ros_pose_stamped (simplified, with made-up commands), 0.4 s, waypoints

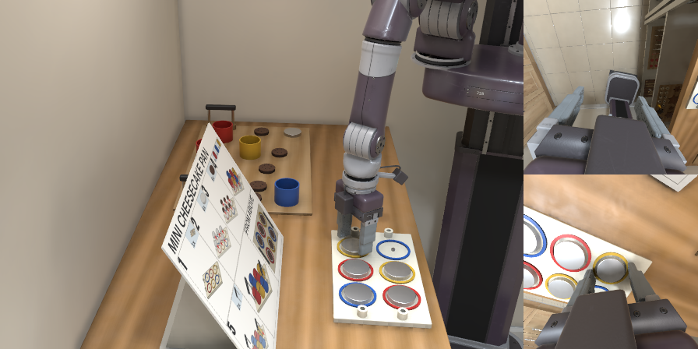R 405 -294 894, 0 0 -100, -67 -74 0, 61. L 442 212 1093, 0 0 -100, 0 -100 0, 94. Base. Camera 1437 -150 1594, -84 -28 -47, -32 95 0
right_pose: {position: {x: 0.4051, y: -0.2944, z: 0.8942}, orientation: {x: -0.934, y: 0.358, z: -0.001, w: 0.001}}
right_gripper: {position: 0.0609}
left_pose: {position: {x: 0.4421, y: 0.2122, z: 1.0929}, orientation: {x: -1.000, y: 0.000, z: 0.001, w: 0.001}}
left_gripper: {position: 0.0940}
base: {forward: 0.0000, left: 0.0000, turn_left: 0.000}

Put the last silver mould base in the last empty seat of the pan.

right_pose: {position: {x: 0.3611, y: -0.3176, z: 0.9373}, orientation: {x: -0.935, y: 0.354, z: 0.000, w: 0.001}}
left_pose: {position: {x: 0.4417, y: 0.2123, z: 1.0931}, orientation: {x: -1.000, y: 0.000, z: 0.001, w: 0.000}}
base: {forward: -0.0001, left: 0.0001, turn_left: 0.000}
